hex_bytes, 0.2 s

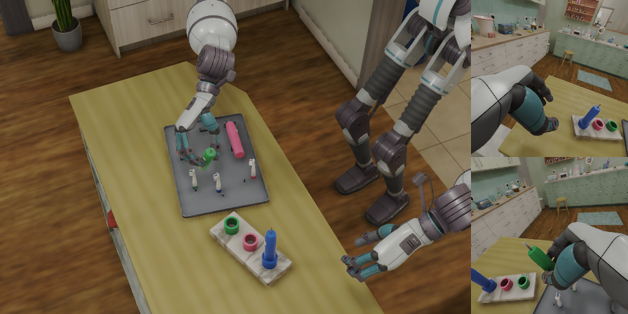R -92 1351 1114, 32 75 -59, -89 2 -46, 23, tips 21 35 153, 30 77 155, 6 79 154. L 259 1305 795, -57 74 34, 52 1 85, 39, tips 21 -28 153, 30 -87 154, 6 -87 154. Camera 1537, -1 77 64, 100 1 0

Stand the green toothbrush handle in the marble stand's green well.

93B8158FC85B9A47A4EE8800800800800800800800800800800800800800800800ACE800800800800800800800800800
